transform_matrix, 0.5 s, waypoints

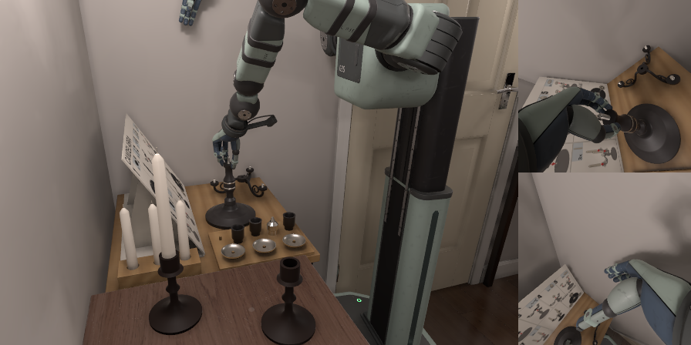R 517 -206 539, 32 34 -89, 20 -94 -28, 81, tips 13 -10 103, 18 89 104, 3 90 105, -11 90 102. L 432 -42 164, -1 0 -100, -47 88 0, 23, tips 14 -22 104, 20 -57 105, 5 -58 105, -8 -34 51. Base. Camera 515 884 515, -16 -91 -38, -98 18 -1
right matrix: 0.928 0.198 0.317 0.517 0.086 -0.938 0.335 -0.206 0.364 -0.284 -0.887 0.539; gripper: 0.081; thumb: 0.013 -0.010 0.103; index: 0.018 0.089 0.104; middle: 0.003 0.090 0.105; ring: -0.011 0.090 0.102
left matrix: -0.881 -0.472 -0.006 0.432 -0.472 0.881 0.000 -0.042 0.006 0.003 -1.000 0.164; gripper: 0.023; thumb: 0.014 -0.022 0.104; index: 0.020 -0.057 0.105; middle: 0.005 -0.058 0.105; ring: -0.008 -0.034 0.051
base: 0.000 0.000 0.000

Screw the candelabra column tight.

right matrix: 0.928 0.198 0.316 0.517 0.086 -0.938 0.336 -0.205 0.363 -0.285 -0.887 0.539
left matrix: -0.829 0.559 -0.004 0.433 0.559 0.829 -0.002 -0.042 0.002 -0.004 -1.000 0.164; gripper: 0.008; thumb: 0.013 -0.035 0.101; index: 0.019 -0.049 0.103; middle: 0.005 -0.052 0.103; ring: -0.008 -0.034 0.048
